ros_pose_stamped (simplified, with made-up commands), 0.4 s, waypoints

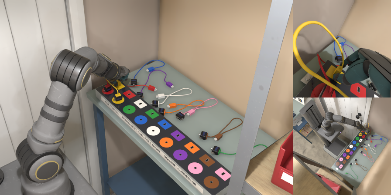R 498 258 915, 5 29 -96, 100 1 5, 5, tips 13 28 105, 15 53 106, 5 37 53. Base. Camera -155 -722 1838, 48 59 -65, 78 -62 1
pose: {position: {x: 0.4976, y: 0.2583, z: 0.9150}, orientation: {x: -0.695, y: -0.704, z: -0.120, w: 0.087}}
gripper: {position: 0.0049}
thumb: {thumb_x: 0.0135, thumb_y: 0.0279, thumb_z: 0.1048}
index: {index_x: 0.0148, index_y: 0.0534, index_z: 0.1063}
middle: {middle_x: 0.0055, middle_y: 0.0373, middle_z: 0.0532}
base: {forward: 0.0000, left: 0.0000, turn_left: 0.000}

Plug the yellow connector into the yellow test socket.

pose: {position: {x: 0.4974, y: 0.2591, z: 0.9174}, orientation: {x: -0.694, y: -0.704, z: -0.121, w: 0.087}}
gripper: {position: 0.0169}
thumb: {thumb_x: 0.0126, thumb_y: 0.0179, thumb_z: 0.1047}
index: {index_x: 0.0140, index_y: 0.0626, index_z: 0.1053}
middle: {middle_x: 0.0055, middle_y: 0.0363, middle_z: 0.0577}
base: {forward: 0.0000, left: 0.0001, turn_left: 0.001}
